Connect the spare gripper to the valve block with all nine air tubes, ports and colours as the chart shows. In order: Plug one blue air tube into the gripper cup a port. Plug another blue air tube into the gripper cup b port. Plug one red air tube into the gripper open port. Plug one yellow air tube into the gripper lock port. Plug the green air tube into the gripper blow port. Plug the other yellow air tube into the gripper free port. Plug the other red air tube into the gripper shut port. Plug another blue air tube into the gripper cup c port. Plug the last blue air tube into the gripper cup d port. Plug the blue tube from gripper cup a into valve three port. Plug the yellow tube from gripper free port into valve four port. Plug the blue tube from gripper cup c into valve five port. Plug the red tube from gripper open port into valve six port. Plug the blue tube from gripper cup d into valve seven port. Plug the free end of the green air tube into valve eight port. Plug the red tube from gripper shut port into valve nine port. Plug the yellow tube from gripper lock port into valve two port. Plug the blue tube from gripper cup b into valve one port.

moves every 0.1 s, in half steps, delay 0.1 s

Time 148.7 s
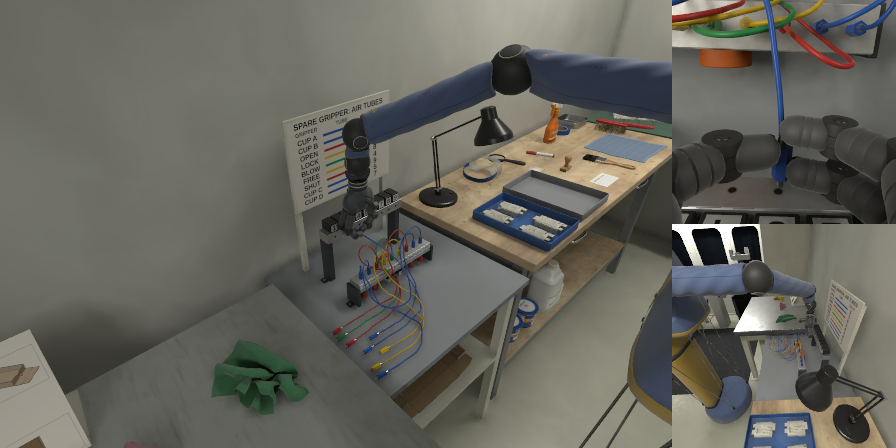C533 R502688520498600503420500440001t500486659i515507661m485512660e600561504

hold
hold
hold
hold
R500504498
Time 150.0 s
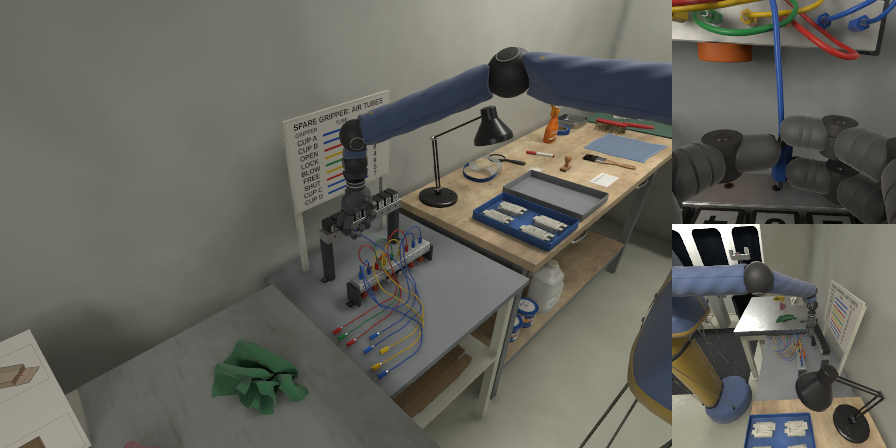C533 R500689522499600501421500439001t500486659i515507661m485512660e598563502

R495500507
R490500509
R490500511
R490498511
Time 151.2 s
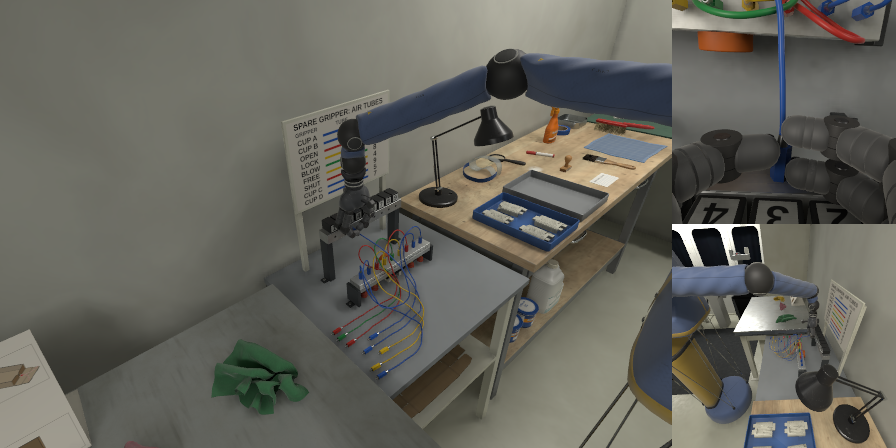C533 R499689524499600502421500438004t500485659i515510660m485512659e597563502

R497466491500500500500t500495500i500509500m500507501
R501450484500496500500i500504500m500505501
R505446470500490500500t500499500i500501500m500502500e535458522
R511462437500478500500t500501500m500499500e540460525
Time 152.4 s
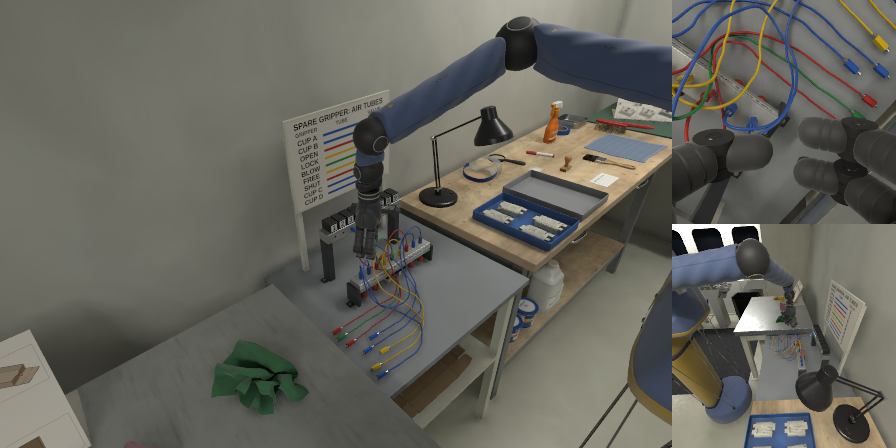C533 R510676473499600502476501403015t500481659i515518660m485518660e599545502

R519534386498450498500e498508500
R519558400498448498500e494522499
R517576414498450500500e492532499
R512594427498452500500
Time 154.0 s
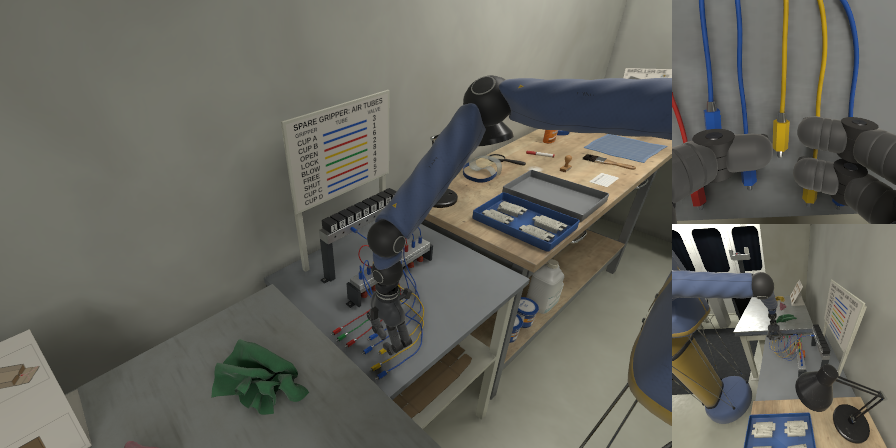C533 R516726437499600500553500415015t500481659i515518660m485518660e581575488

R504536501500498500500
R504538501e523530518
R502528500e531534523
R502522498e534534526
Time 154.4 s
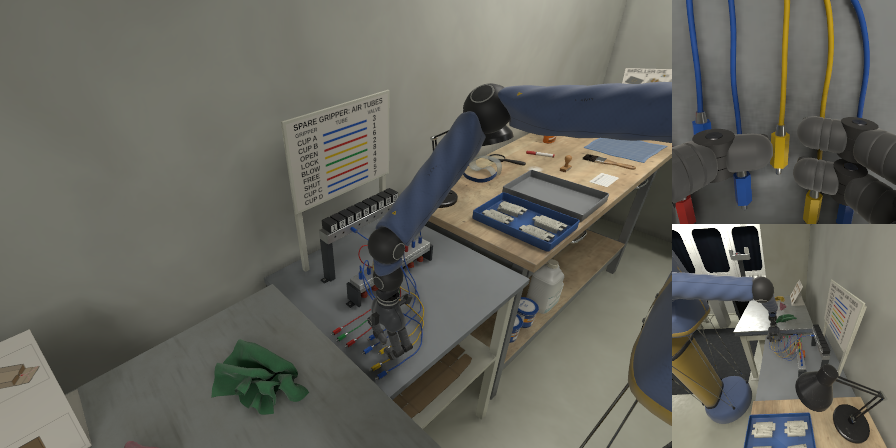C533 R517733437500600499554500416015t500481659i515518660m485518660e583582488

R502518498502498500500e531528523
R500510498
R499504496500500500500
hold
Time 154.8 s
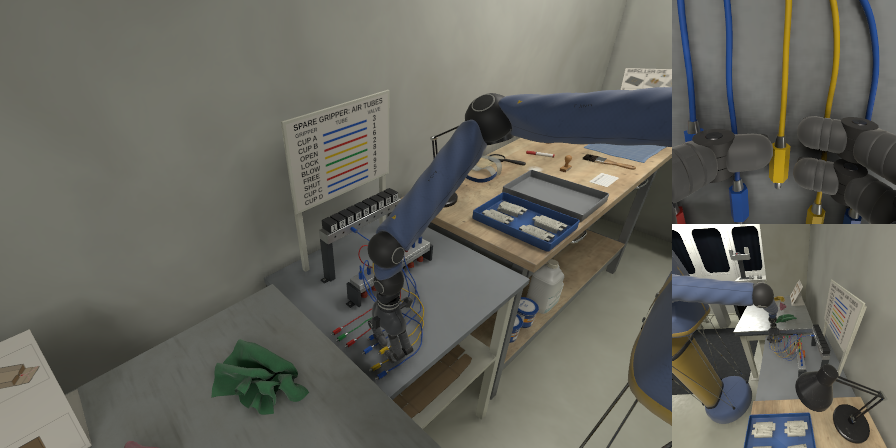C533 R517735437500600500554500416015t500481659i515518660m485518660e584586489

hold
hold
hold
R500502500
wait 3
Rt500505500i500495500m500495500
hold
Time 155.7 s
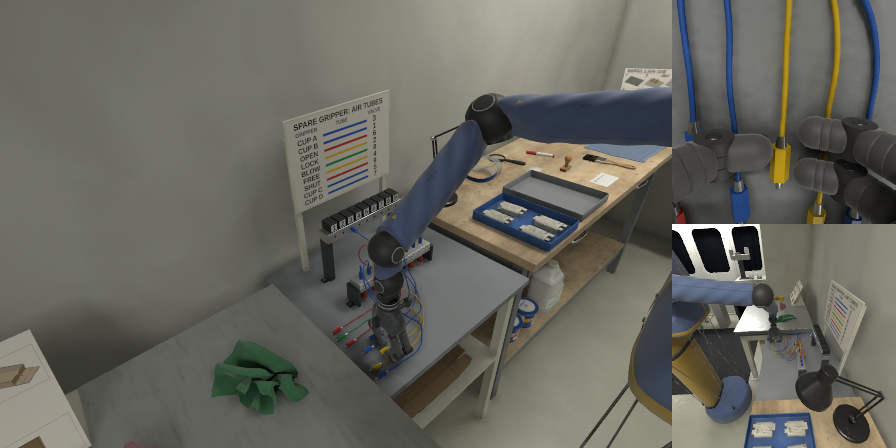C533 R517735438500600500554500416014t500481659i515518660m485518660e584586489

R500502498i500495500m500495500
Rt500504500i500495500m500495500
Rt500498500i500495500m500499500
Rt500498500i500495500
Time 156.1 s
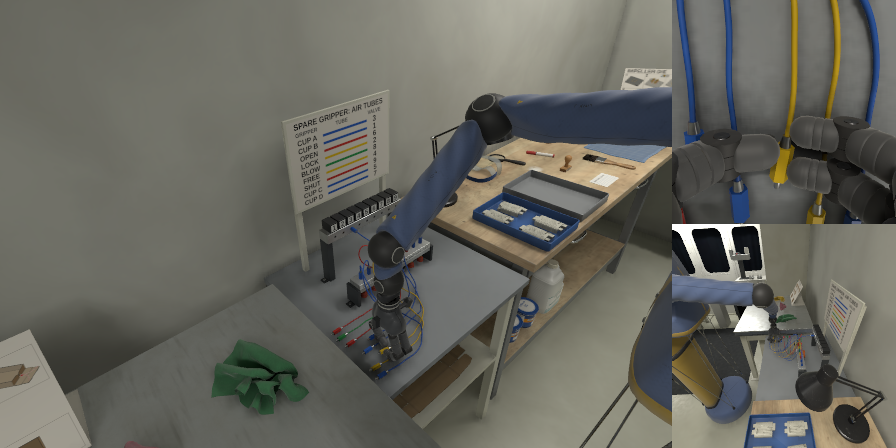C533 R517735438500600500554500416004t500486659i515512660m485513661e584586489

Ri500494499
Ri500494500
Ri500494500
Rt500502499i500499499m500498499
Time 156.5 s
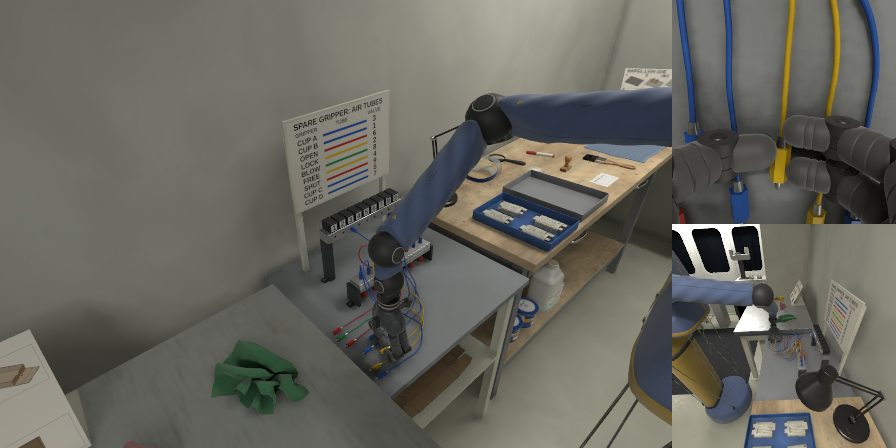C533 R517735438500600500554500416004t500483659i515507661m485513661e584586489

Rt500505498i500498497m500496498
hold
R498496498
R500484498
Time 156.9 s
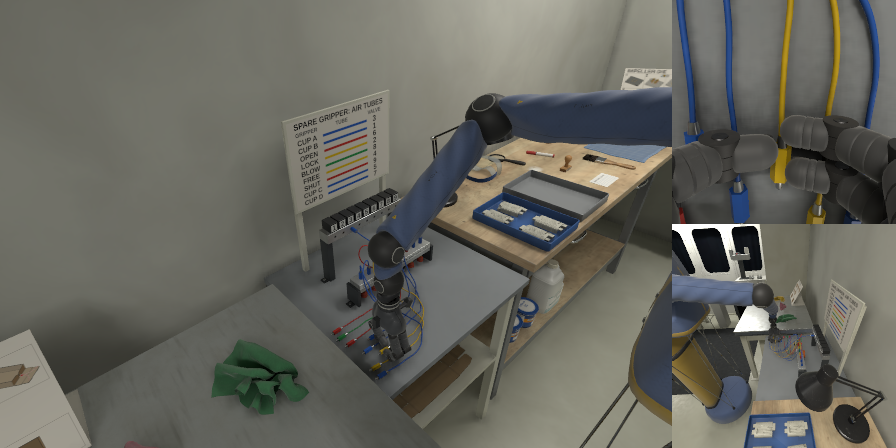C533 R517735438500600500554500416003t500485658i515507660m485512660e584586489

R500472498
R502460498t500504498i500496498
R504452501t500505498m500496498
R506452503
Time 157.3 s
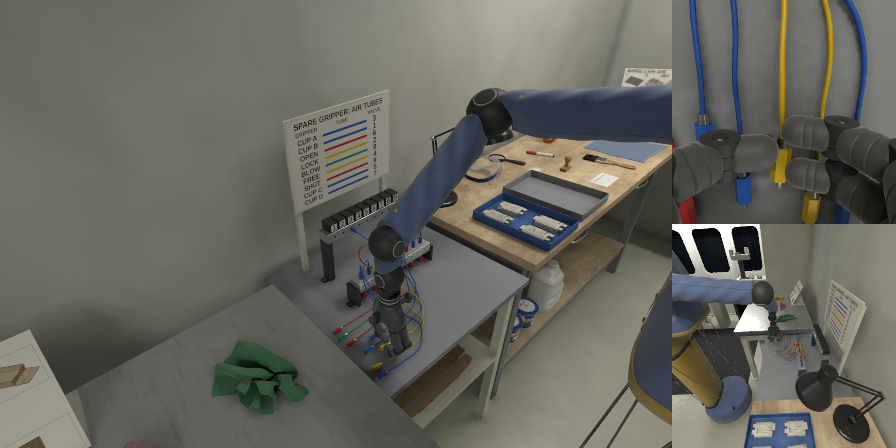C533 R518728438499600500554500416003t500485658i515507660m485512660e585580491

R504464501t500505497i500495497m500495498
Rt500506497
R500498498i500494497m500494498
hold
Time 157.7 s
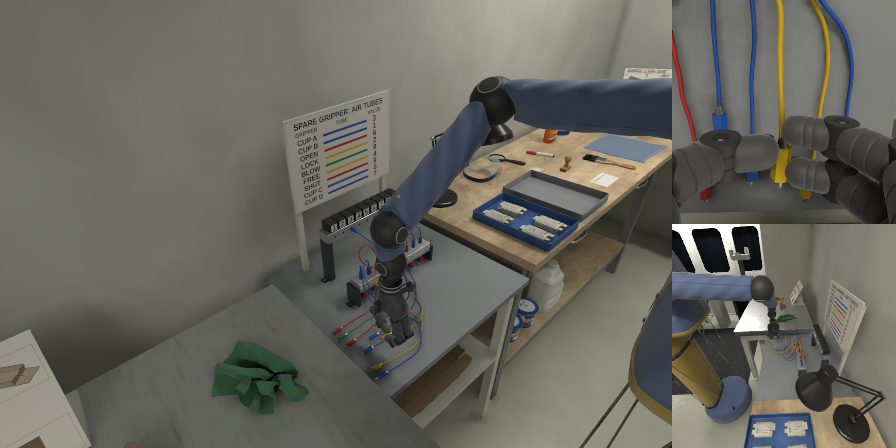C533 R519721438499600500554500416002t500485658i515508661m485512660e586577493

Rm500494497
Rt500507497
Rt500507496i500494496m500494497
R500480502500508500500t500509495i500492495m500492496
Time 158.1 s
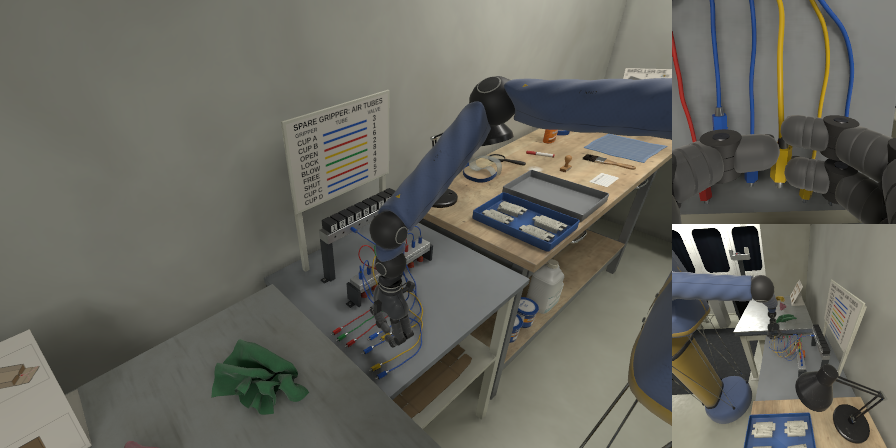C533 R519721439500600500554500416002t500485659i515507661m485512661e587577493

R501452508500518502500t500510495i500491495e544466540
R502424514497528504500t500510494m500491495e556448550
R503404519495534503500t500511494i500491494m500490495
R502392523496538501500
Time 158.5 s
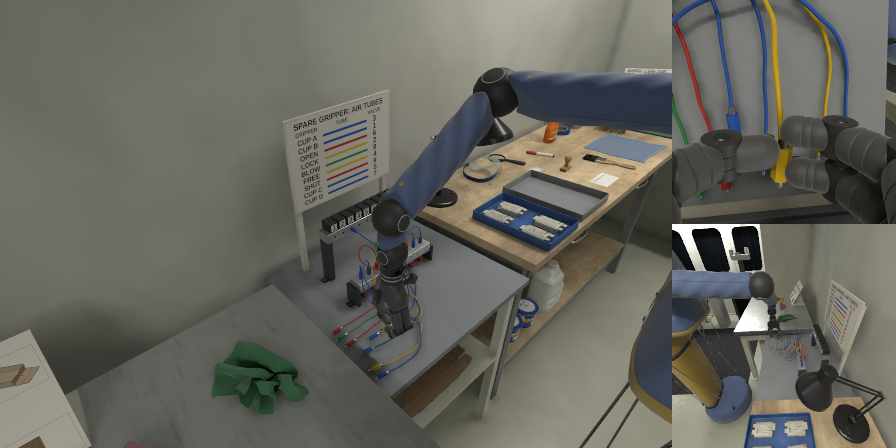C533 R519709441497600499540500408002t500486659i515507661m485512661e593568499

R499388528496542501500
R499394542494546501500t500512493i500490493m500489494e582444554
R498404559494548501500e590448556
R497420579492550501500e598464557
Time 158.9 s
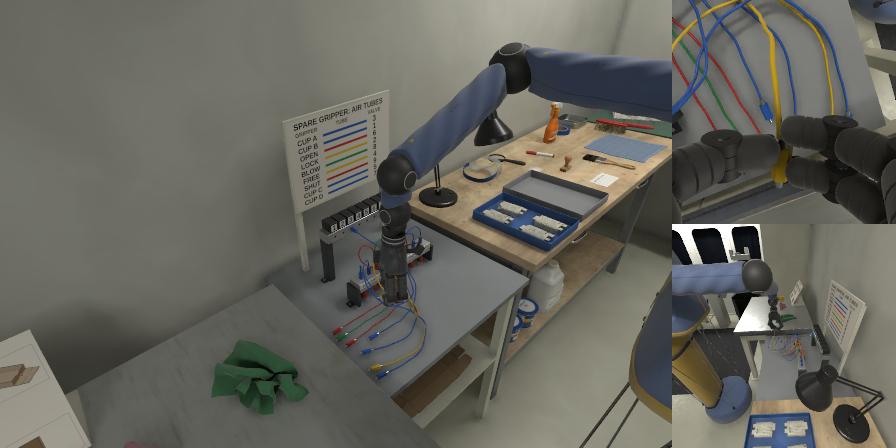C533 R519685450494600496509497400001t500486659i515507661m485512661e604556507

R496440597492552501500t500513492i500489493m500488493e600478555
R494466608492550501500e597494551
R491484614492546501500e592506546
R491494616492544501500e579514538
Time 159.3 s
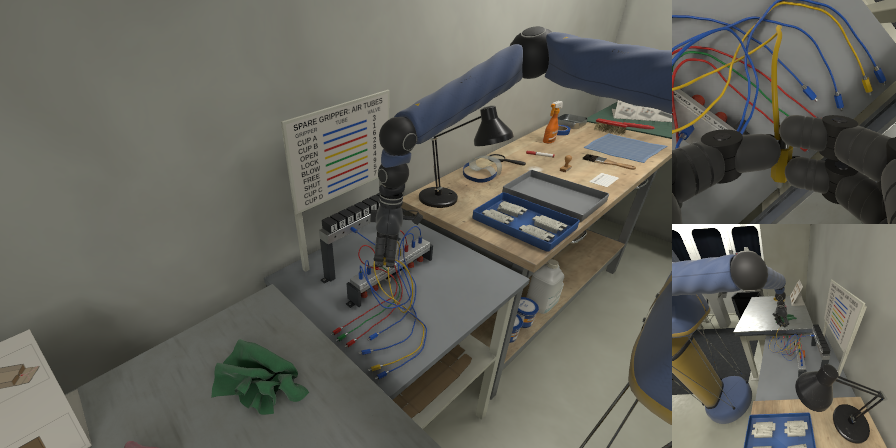C533 R518674471491599492471490405001t500486659i515506661m485512661e618554514

R491500616494542501500e575516535
R491504616494540501500
R491506616494540501500
R491508612494538501500
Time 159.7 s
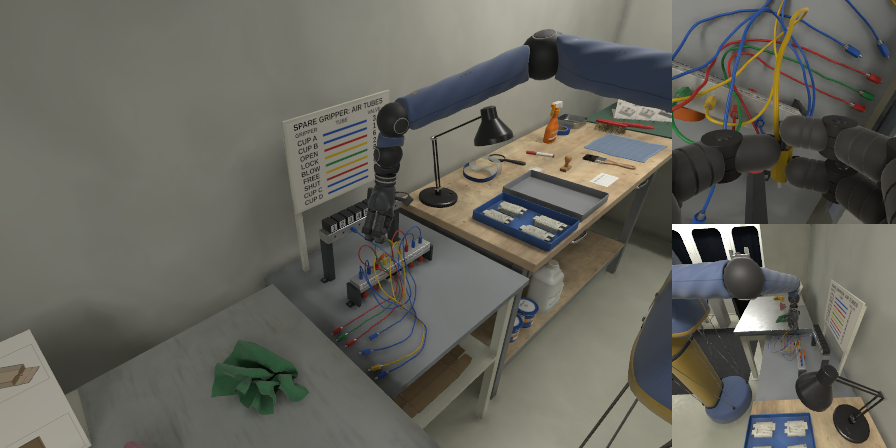C533 R516674497488599489443484419001t500486659i515506661m485512661e626558518

R491514604494536499500
R488526583496528499500e521522510
R484538560500516500500
R482546537502508500500
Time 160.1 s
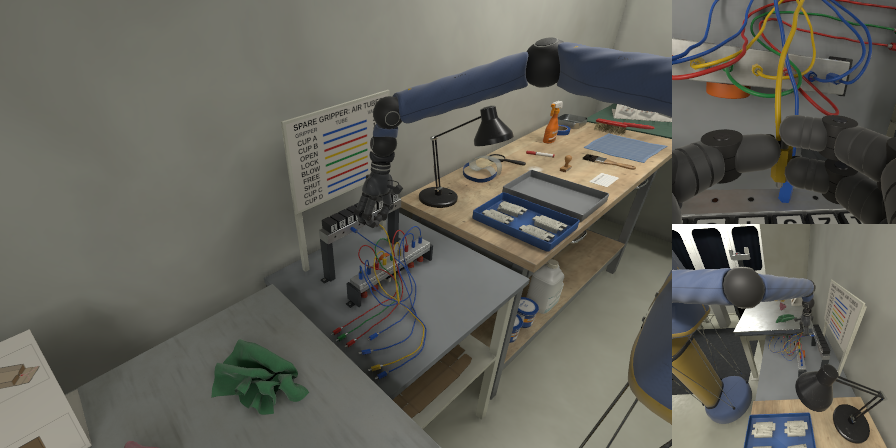C533 R513678519486598487426481436001t500486659i515506661m485512661e625563518

R484548522
R487542514
R490534509
R493522503
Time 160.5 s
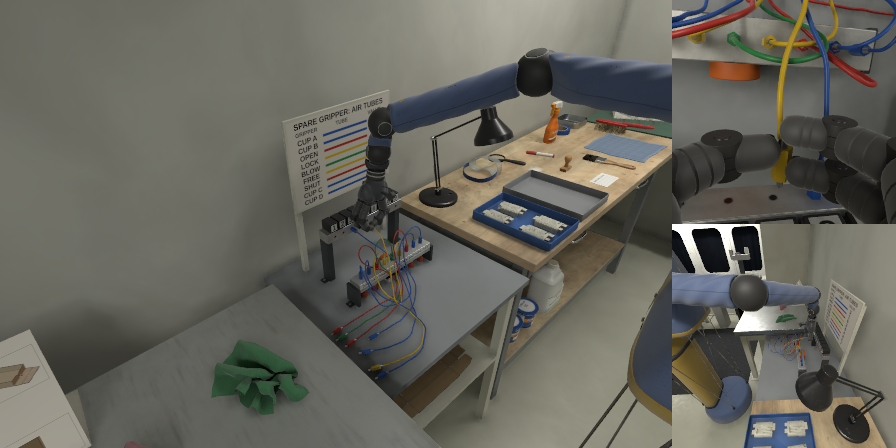C533 R510687524486598487424481438001t500486659i515506661m485512661e621568516

hold
hold
hold
hold
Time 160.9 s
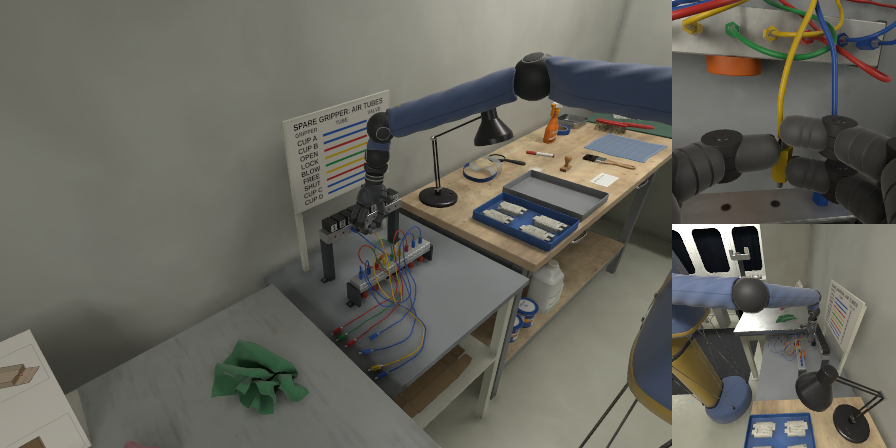C533 R509689525486598488424481438001t500486659i515506661m485512661e620569515

hold
hold
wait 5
R500498500504500503500
R499498504507500505500
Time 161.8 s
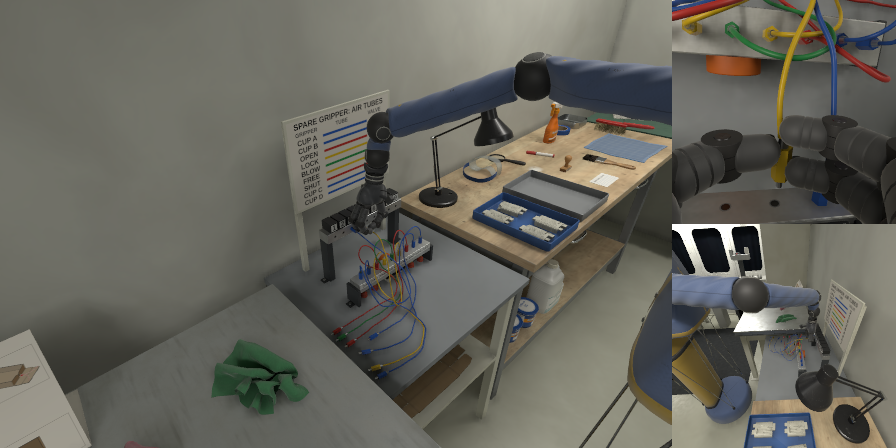C533 R509689525485598489424481437001t500486659i515506661m485512661e621569516

R497498506507502507500
R495500503
R496500501502500502500
R495500503
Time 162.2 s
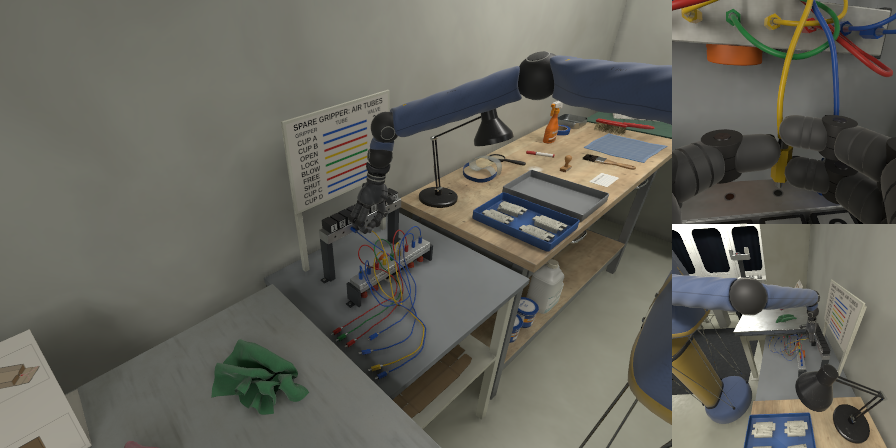C533 R509689527482598492425481437001t500486659i515506661m485512661e623569517

R495500503
R495500503
R493500505
R493500507
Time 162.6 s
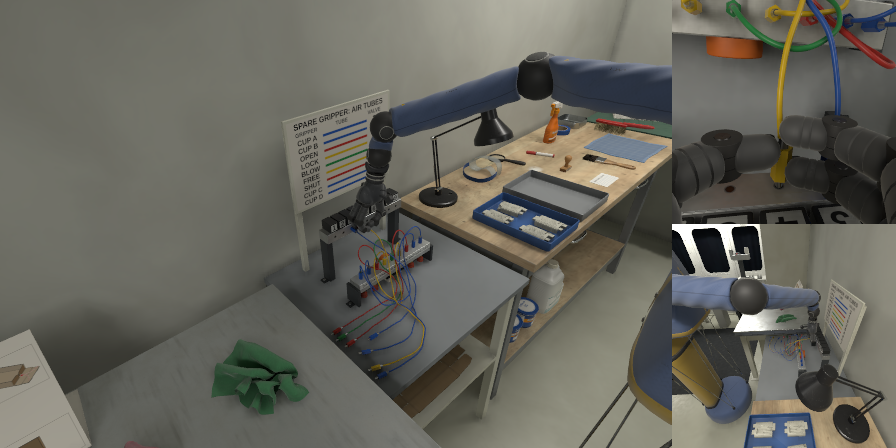C533 R508689528481598492425481437001t500486659i515506661m485512661e622569516

R490500509
R490500509
R490498511
R490498512502500500500
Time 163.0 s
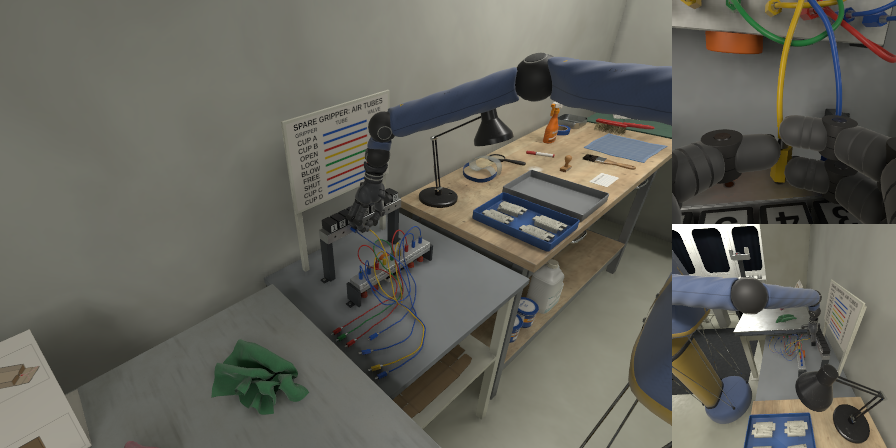C533 R507689529482598492425481437001t500486659i515506661m485512661e621570516

R490498511
hold
hold
R496500499t500514491i500489493m500487493
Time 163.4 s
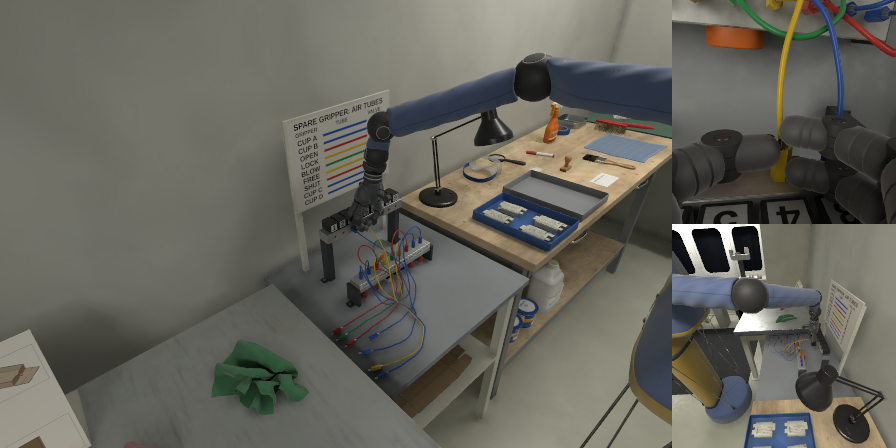C533 R506689530482598492425481437001t500486659i515506661m485512661e620570515

R497500493t500511493i500492495m500490495
Rt500504496i500501497m500497497
R499496494t500497499i500509499m500504499
R501482496t500496500i500510500m500506500
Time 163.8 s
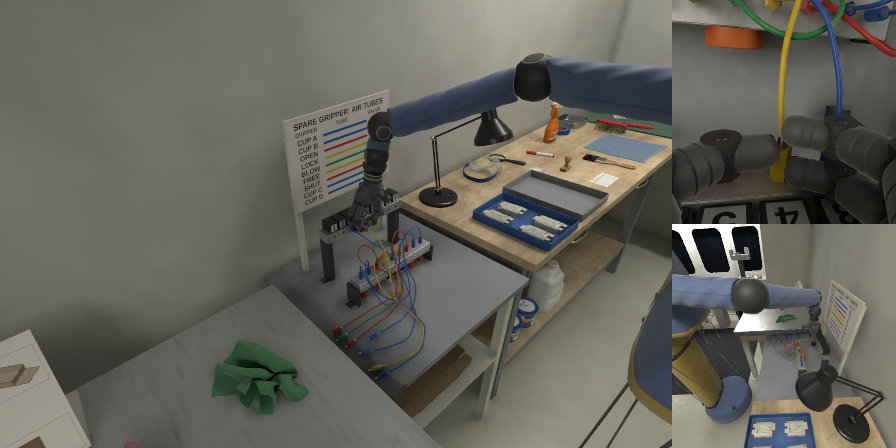C533 R506689529481598493425481437004t500485658i515509660m485512660e621570516

R505464495t500495500i500510500m500507500e530478515
R507450483500496498500i500505500m500504500
R506448464502492498500t500499500i500502500
R500464429504484499500
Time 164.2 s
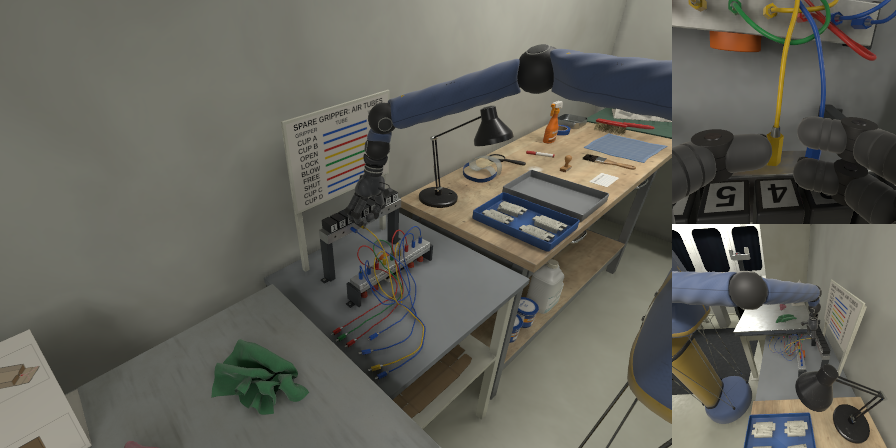C533 R507679526482598493426482435016t500480658i515518660m485518660e623563517

R493482397505476497500
R490494377505470495500e494482497
R489496372507470495500
R489494372507470495500
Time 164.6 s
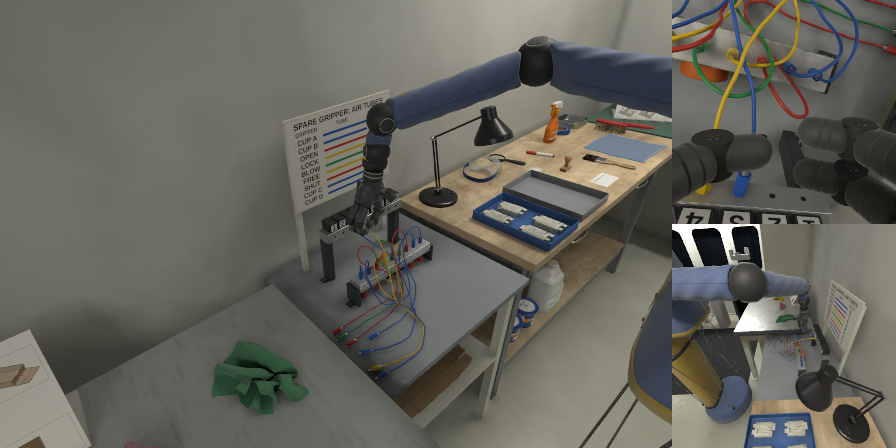C533 R506677502485599495441487420015t500480659i515518660m485518660e618558514

R489494372505470495500
R491496375505470495500
R491498375505470495500e470488483
R489508374503470494500e467492480
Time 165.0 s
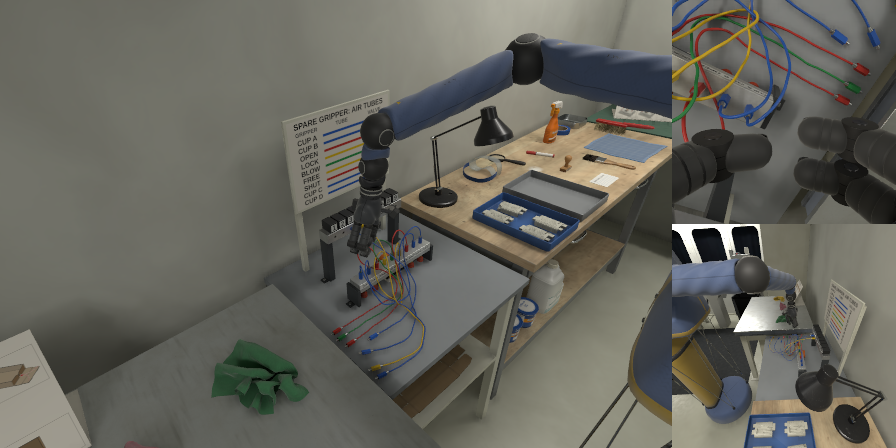C533 R505676475490599497460493409015t500480659i515518660m485518660e607556508

R490524377503468494500e462500475
R495550388505466495500
R496570402505464495500
R497592418503466494500
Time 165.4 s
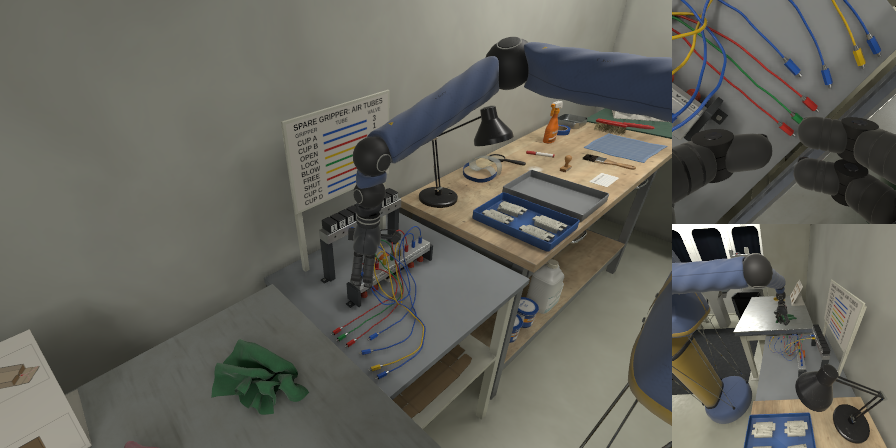C533 R503685451494600498485497401015t500480659i515518660m485518660e592559498

R499606435503468494500
R501612445503470494500e475558478
R502612452503472496500e483556481
R502604462502480498500e494556489
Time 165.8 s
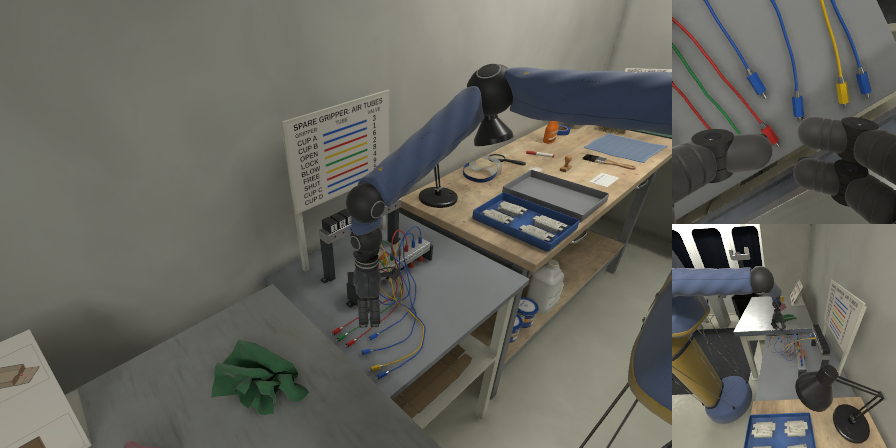C533 R503709438499600499508499400015t500480659i515518660m485518660e581573488

R502594476502488498500e505554497
R500572488502494500500e513542506
R501550496e520526515
R500526498
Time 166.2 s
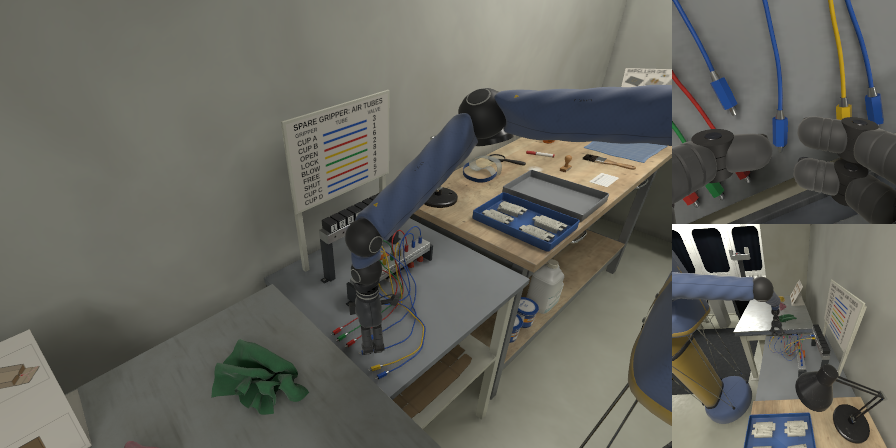C533 R504725435500600500513500401015t500480659i515518660m485518660e578583483

hold
hold
R500518498500494500500
R502536500500490500500
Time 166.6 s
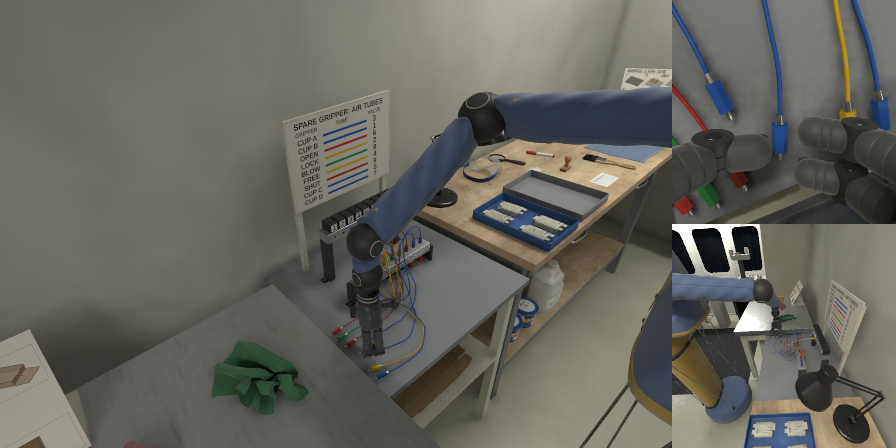C533 R504727435500600500515500401015t500480659i515518660m485518660e577584483

R502538500500492500500
R502528500
R502522498
R500516498
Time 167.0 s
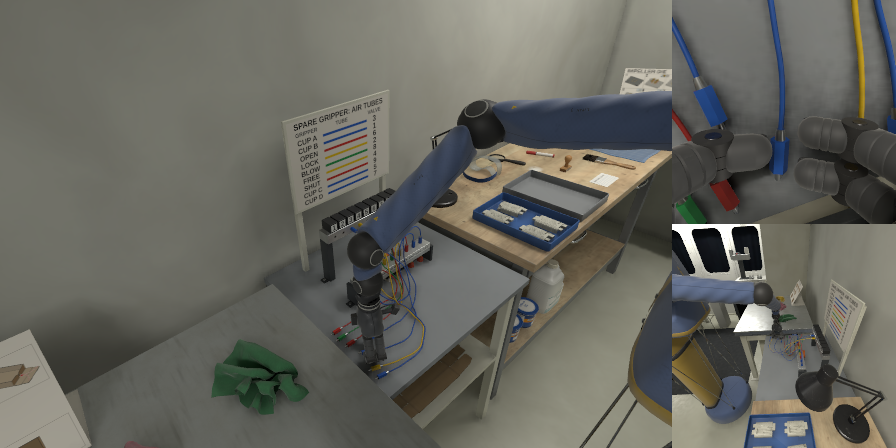C533 R504734436500600500519500402015t500480659i515518660m485518660e577589482

R498510498
hold
hold
hold
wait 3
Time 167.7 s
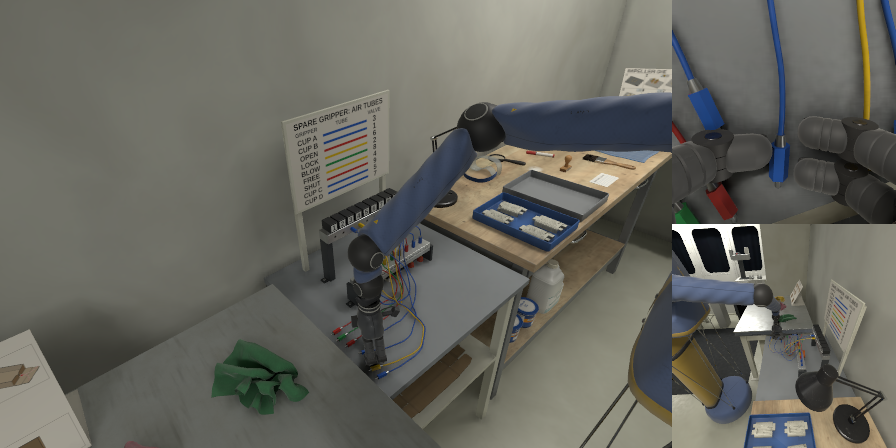C533 R504735436500600500519500402015t500480659i515518660m485518660e577589481

R500502500
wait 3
Rt500506500i500495500m500496500
hold
Ri500495500m500496500
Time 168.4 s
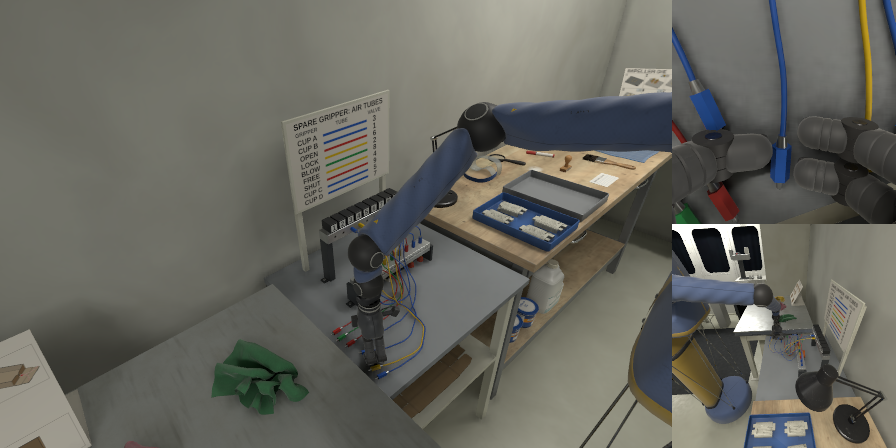C533 R504735436500600500519500402011t500483659i515516660m485516660e577589481

Rt500504500i500495500m500495500
Rt500503500i500495500
Rt500498500i500495500m500501500
Ri500494500
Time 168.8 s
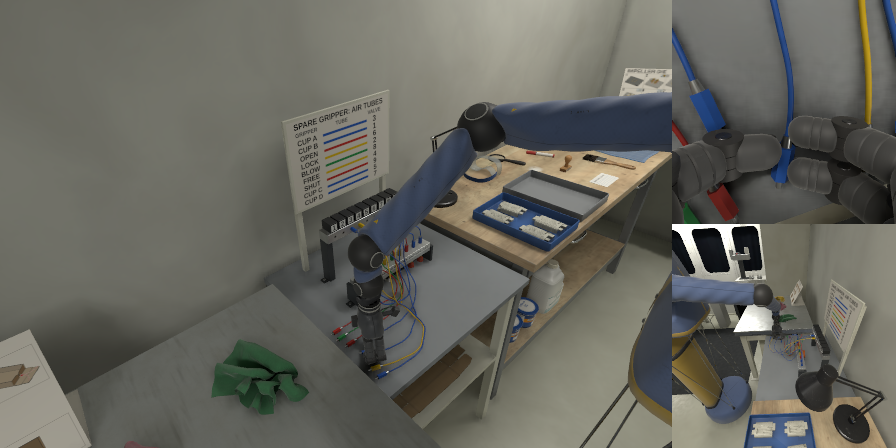C533 R504735436500600500519500402003t500487659i515511661m485513660e577589481

Ri500494499
Ri500494499
Rt500502499i500499499m500499500
Rt500504498i500498498m500497499
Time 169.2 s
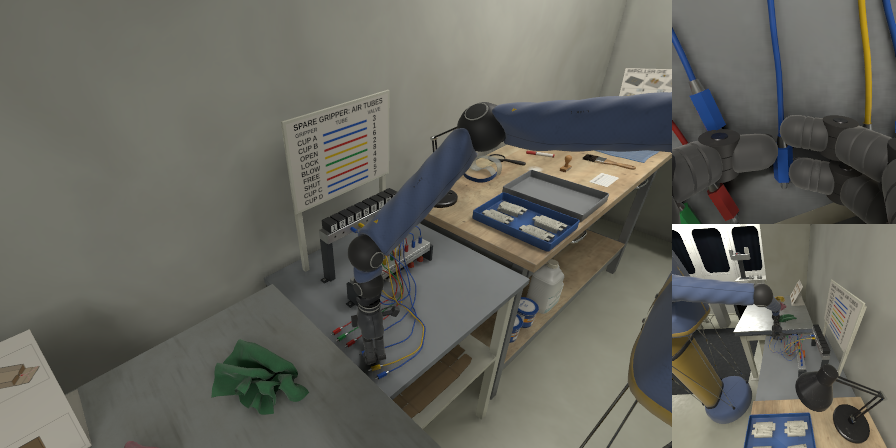C533 R504735436500600500519500402004t500484659i515506661m485515660e577589481

hold
R498496498
R499486496t500504499
R500472498t500504498
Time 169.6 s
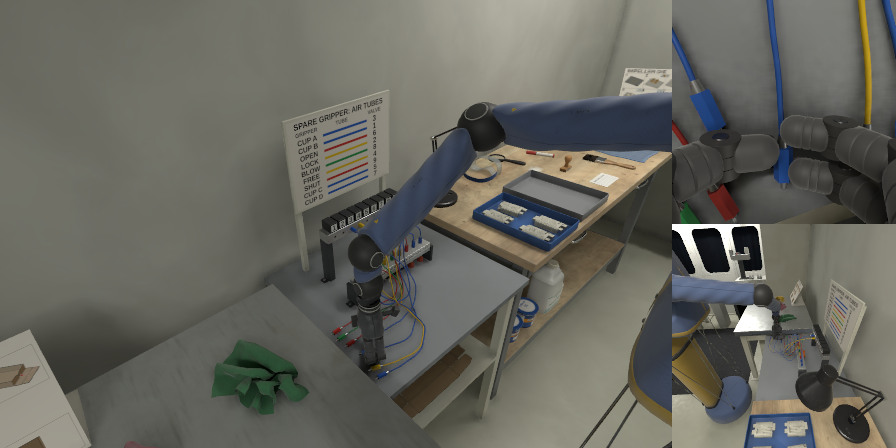C533 R504734436500600500519500402003t500485658i515507660m485514660e578589482

R504458499t500505498i500497498m500496498
R506452499i500496498e528458537
R506452499t500505497i500495497m500495498e527456535
R504464499t500506497e523466530
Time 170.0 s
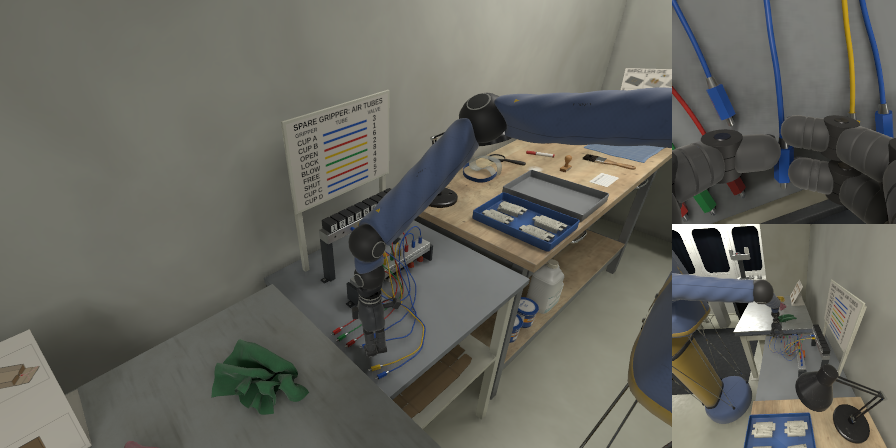C533 R505725436499600500519500402003t500486658i515508661m485514660e579581485

R502484498i500494497
hold
Rm500495497
R498502498
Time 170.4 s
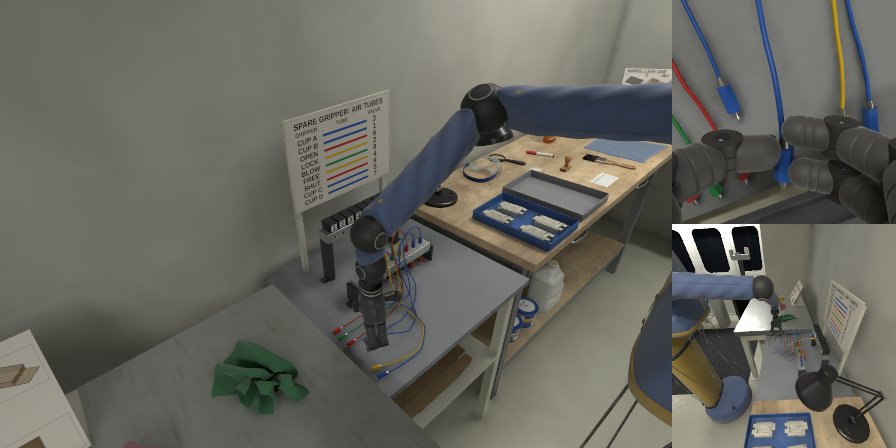C533 R506721436500600500519500402002t500486658i515508661m485514660e579579485

hold
R498498498t500507496i500493495m500494497
R499474504500506502500t500509495i500491494m500492496
R502442511500516502500
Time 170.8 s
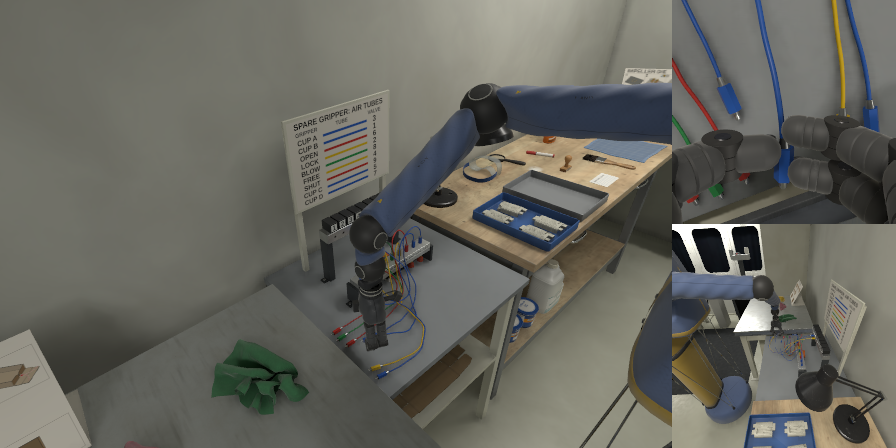C533 R506720436500600500518500402002t500486658i515508661m485514660e580578486

R503412517497522504500t500510495
R503396521497528504500t500510494i500490494m500491495e559436559
R503386529497532504500t500511494
R505384533495534503500m500490495
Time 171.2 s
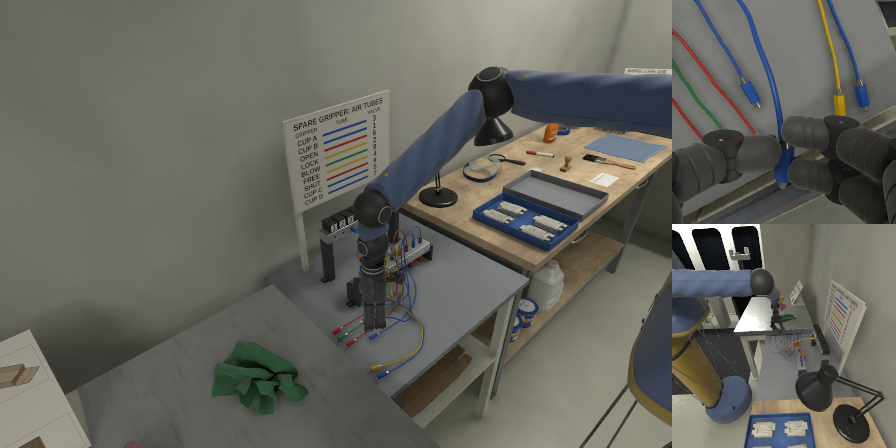C533 R506700441496600499500499400002t500487658i515507661m485514660e588566495

R507394552493536503500e586444565
R512408573493538503500t500512493i500489494m500489495e598448569
R517430594493540503500e608466571
R520452609493538503500t500513492i500488493m500489494e610482567
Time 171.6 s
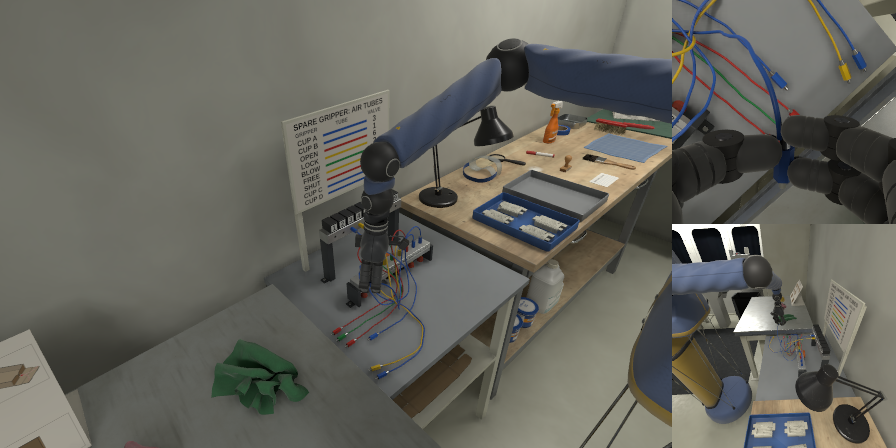C533 R509678455492600496472494404001t500487658i515507661m485514660e603555505

R523478617493536503500e611500563
R523490619495534503500e606506556
R523502619495532503500e601510549
R523504619493532503500
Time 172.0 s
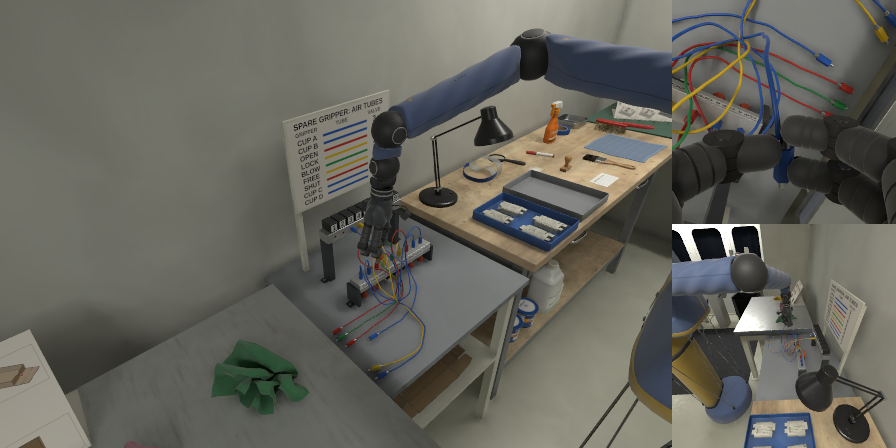C533 R513673481488599494448489415001t500487659i515507661m485514660e619555515

R524504622493532503500
R524504622496532501500
R523508617496530501500e576514529
R520512613495528503500e569518524
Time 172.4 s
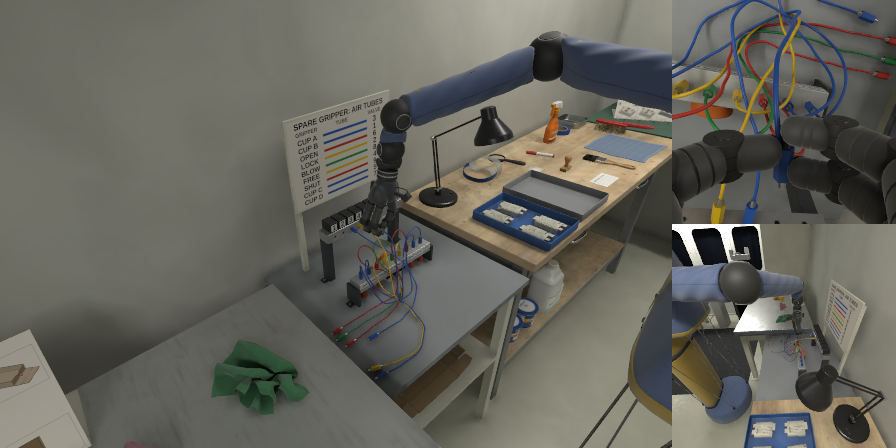C533 R518674508485599492429484431001t500487659i515507661m485514660e632558520

R509524593496522501500e546524518
R499540569498514502500e527532511
R489546543500508502500
R488550524
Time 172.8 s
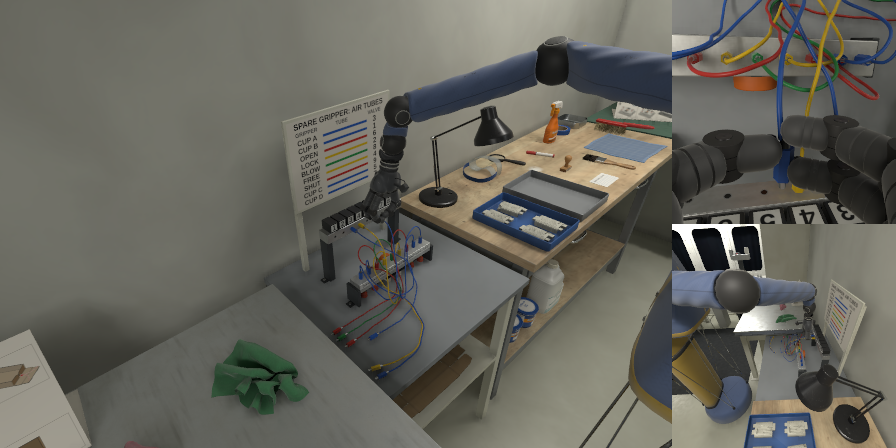C533 R519680527483598491421481443001t500487659i515507661m485514660e633564521

R486542514
R488534510
R495520503
R498506500
